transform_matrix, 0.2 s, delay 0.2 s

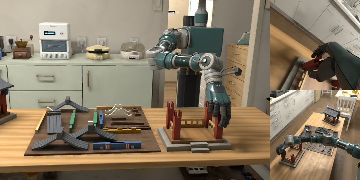R 749 -125 100, -2 1 -100, 100 0 -2, 36, tips 15 21 125, 24 72 126, 6 72 125, -10 40 63, -22 40 56. Base. Camera 1750 -553 480, -96 11 -25, 10 99 3
matrix: 0.002 1.000 -0.016 0.749 1.000 -0.002 0.006 -0.125 0.006 -0.016 -1.000 0.100; gripper: 0.036; thumb: 0.015 0.021 0.125; index: 0.024 0.072 0.126; middle: 0.006 0.072 0.125; ring: -0.010 0.040 0.063; little: -0.022 0.040 0.056
base: 0.000 0.000 0.000

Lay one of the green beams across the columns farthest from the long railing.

matrix: 0.002 1.000 -0.016 0.750 1.000 -0.002 0.006 -0.126 0.006 -0.016 -1.000 0.116; thumb: 0.015 0.022 0.125; ring: -0.010 0.040 0.066; little: -0.022 0.040 0.058
